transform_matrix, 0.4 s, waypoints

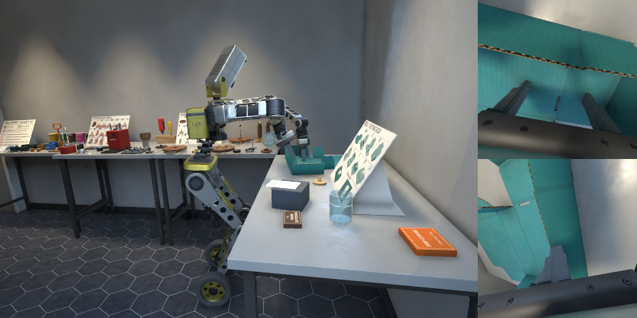R 437 -53 71, 43 -1 -90, -90 3 -43, 0. L 513 79 15, 1 0 -100, 3 100 0, 90. Base. Camera 221 -1571 418, -5 97 -23, 100 4 -6
right matrix: -0.037 -0.903 0.429 0.437 -0.999 0.035 -0.013 -0.053 -0.003 -0.429 -0.903 0.071; gripper: 0.000
left matrix: -0.999 0.030 0.013 0.513 0.030 1.000 -0.001 0.079 -0.013 -0.001 -1.000 0.015; gripper: 0.090
base: 0.000 0.000 0.000

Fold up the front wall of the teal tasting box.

right matrix: -0.036 -0.908 0.418 0.459 -0.999 0.032 -0.016 -0.054 0.002 -0.418 -0.908 0.037
left matrix: -0.999 0.041 0.002 0.510 0.041 0.999 -0.003 0.080 -0.002 -0.003 -1.000 0.004
